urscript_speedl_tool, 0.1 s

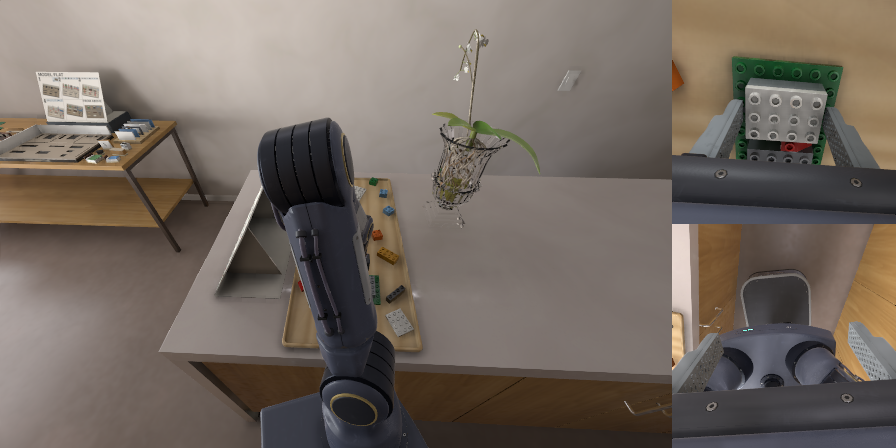R 404 232 -62, 0 100 0, 24 0 -97, 110. L 41 637 418, 0 100 0, 6 0 100, 70. Base. Head 76 44. Camera 677, 0 70 72, 100 0 0

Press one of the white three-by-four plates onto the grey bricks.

speedl(in_tool([0.000, 0.000, 0.000, 0.00, 0.00, 0.00]), a=5) # right
rq_move(0) # right
speedl(in_tool([-0.001, 0.003, -0.011, 0.00, 0.00, 0.00]), a=5) # left
rq_move(74) # left
set_base([0.000, 0.000, 0.00])
set_head([0.00, 0.00])
